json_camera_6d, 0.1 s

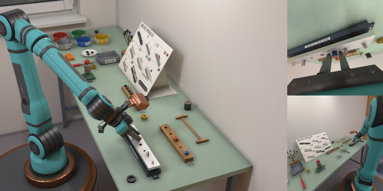R -27 171 1612, 66 56 51, -21 -51 83, 24. Camera 1050, 1 -85 -52
{"arm": {"position": [-0.027, 0.171, 1.612], "rotation": [-0.724, 0.655, 0.218, -0.210, -0.509, 0.834], "gripper": 0.024}}

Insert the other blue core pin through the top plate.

{"arm": {"position": [-0.024, 0.156, 1.603], "rotation": [-0.723, 0.656, 0.218, -0.210, -0.509, 0.835], "gripper": 0.029}}
